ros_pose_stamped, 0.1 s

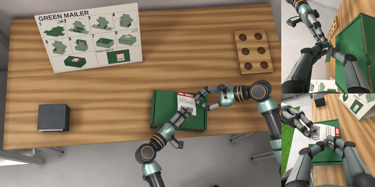R 633 -83 172, 33 75 -57, 88 -46 -11, 0, tips 0 -7 145, 12 5 146, -12 4 146. L 602 -11 165, 36 -91 -18, -21 11 -97, 0, tips 0 6 145, 12 -5 147, -12 -8 146. Base. Camera 431 258 1322, 27 -11 -96, -39 -92 0
right_pose: {position: {x: 0.6332, y: -0.0830, z: 0.1724}, orientation: {x: -0.770, y: -0.437, z: -0.372, w: 0.279}}
right_gripper: {position: 0.0000}
right_thumb: {thumb_x: 0.0000, thumb_y: -0.0075, thumb_z: 0.1451}
right_index: {index_x: 0.0115, index_y: 0.0045, index_z: 0.1463}
right_middle: {middle_x: -0.0115, middle_y: 0.0043, middle_z: 0.1465}
left_pose: {position: {x: 0.6020, y: -0.0111, z: 0.1646}, orientation: {x: -0.203, y: 0.742, z: -0.635, w: 0.070}}
left_gripper: {position: 0.0000}
left_thumb: {thumb_x: 0.0000, thumb_y: 0.0064, thumb_z: 0.1451}
left_index: {index_x: 0.0115, index_y: -0.0048, index_z: 0.1465}
left_middle: {middle_x: -0.0115, middle_y: -0.0083, middle_z: 0.1463}
base: {forward: 0.0000, left: 0.0000, turn_left: 0.000}

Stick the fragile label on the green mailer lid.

right_pose: {position: {x: 0.6422, y: -0.0701, z: 0.1612}, orientation: {x: -0.771, y: -0.437, z: -0.371, w: 0.278}}
right_thumb: {thumb_x: 0.0000, thumb_y: 0.0025, thumb_z: 0.1401}
right_index: {index_x: 0.0115, index_y: -0.0045, index_z: 0.1423}
right_middle: {middle_x: -0.0115, middle_y: -0.0037, middle_z: 0.1425}
left_pose: {position: {x: 0.6018, y: -0.0117, z: 0.1508}, orientation: {x: -0.222, y: 0.755, z: -0.615, w: 0.050}}
left_thumb: {thumb_x: 0.0000, thumb_y: -0.0035, thumb_z: 0.1406}
left_index: {index_x: 0.0115, index_y: 0.0048, index_z: 0.1419}
left_middle: {middle_x: -0.0115, middle_y: -0.0010, middle_z: 0.1433}
